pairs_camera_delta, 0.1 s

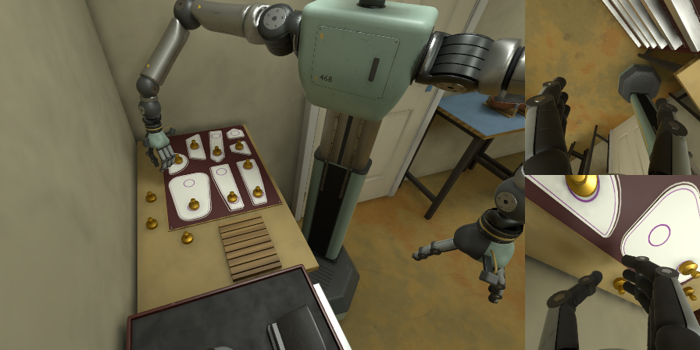R -410 -42 1128, -2 86 51, 89 24 -37, 29, tips 0 -24 145, 23 22 146, 0 23 146, -23 23 147. L 422 210 611, -1 73 68, -86 -35 37, 126, tips 0 76 145, 23 -74 147, 0 -74 147, -23 -74 147. Base. Camera 1676, 2 -74 -67

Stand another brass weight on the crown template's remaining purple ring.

R: position x=-15 y=+47 z=-41 rotation rx=-0.9 ry=-0.4 rz=+0.4 grip=-1 thumb thumb_x=+0 thumb_y=+0 thumb_z=+0 index index_x=+0 index_y=+0 index_z=+0 middle middle_x=+0 middle_y=-1 middle_z=+0 ring ring_x=+0 ring_y=+0 ring_z=+0 | L: position x=+0 y=-1 z=+0 rotation rx=+0.0 ry=-0.1 rz=+0.0 | base forward=+0 left=+0 turn_left=+0.0
